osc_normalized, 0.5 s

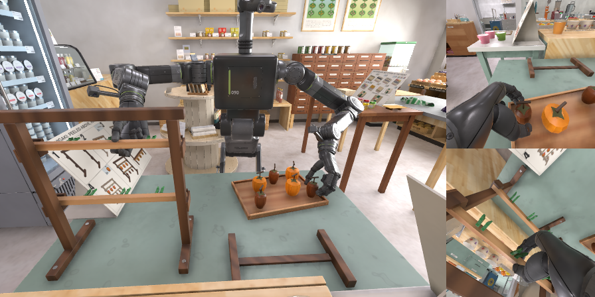R 664 -290 306, 96 27 -2, -1 -3 -100, 11, tips 15 32 124, 23 58 126, 7 58 125, -10 43 56, -22 42 51. L 430 256 49, 23 -52 -82, -92 -40 0, 49, tips 15 -15 125, 23 -79 125, 6 -79 126, -10 -40 66, -21 -40 59. Base. Camera 1063 -20 491, -90 -7 -43, -8 100 -1

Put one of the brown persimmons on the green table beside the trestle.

[0.000, 0.000, 0.000, 0.000, 0.000, 0.000, 0.62, -0.008, -0.117, 0.023, 0.008, 0.074, 0.012, 0.007, 0.067, 0.015, 0.000, 0.000, 0.000, 0.000, 0.000, 0.000, 0.000, 0.000, 0.000, 0.000, 0.000, 0.000, 0.59, 0.005, -0.063, -0.013, 0.003, 0.031, -0.002, 0.001, 0.039, -0.012, 0.000, 0.000, -0.013, -0.002, 0.000, -0.007, 0.000, 0.000, 0.000]
